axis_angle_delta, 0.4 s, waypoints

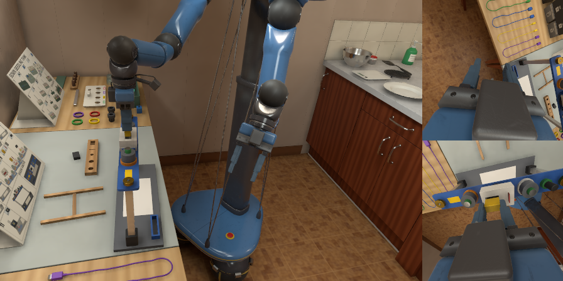R 648 95 332, -1 0 -100, -56 -83 0, 33. L 541 465 313, 56 14 -81, 47 -87 18, 51. Base. Camera 1109 849 813, -64 -57 -52, -70 71 8

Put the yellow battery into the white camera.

right position: -0.1 0.0 -0.8; rotation: -0.02 0.03 -1.00 0.5; gripper: 0.1
left position: 0.0 0.0 0.0
base: 0.0 0.0 0.0
